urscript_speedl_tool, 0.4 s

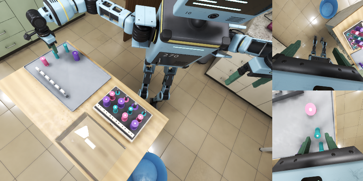R -439 724 644, 0 100 0, -78 0 62, 49. L 475 408 277, 0 100 0, -100 0 1, 110. Base. Camera 1692, 12 88 46, 99 -13 0

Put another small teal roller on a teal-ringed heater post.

speedl(in_tool([0.001, 0.001, 0.029, -0.01, 0.00, 0.00]), a=5) # right
rq_move(148) # right
speedl(in_tool([0.000, 0.000, 0.000, 0.00, 0.00, 0.00]), a=5) # left
rq_move(0) # left
set_base([0.000, 0.000, 0.000])
